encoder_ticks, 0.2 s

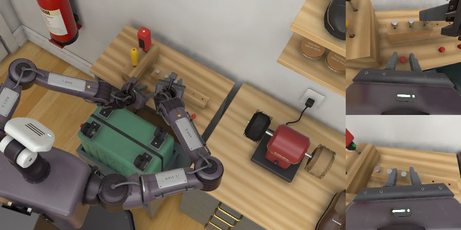R joints 85 64 -98 107 -29 -38 -67, 646 -265 945, 82 0 -58, -1 -100 0, 34. L joints 92 3 -114 84 -29 -35 -50, 591 -163 888, 68 -40 -62, -51 -86 0, 34. Torso joints 690. Base. Camera -173 -445 2448, 40 9 -91, 28 -96 3
3012,2773,935,3269,1714,1612,1287,34,3091,2081,753,3007,1715,1650,1480,34,690,0,0,2048

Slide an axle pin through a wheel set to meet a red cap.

3001,2773,926,3268,1742,1604,1271,34,3079,2074,744,2996,1724,1643,1478,34,690,0,0,2048
